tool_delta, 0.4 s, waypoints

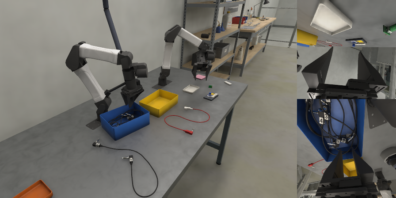R -117 514 877, 11 99 11, -64 -1 76, 30. L 371 541 1276, -5 63 -78, 100 3 -4, 75. Camera 1474, -1 48 88, 100 1 0

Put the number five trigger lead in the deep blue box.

R500497498501500503500 L500500500500500500500
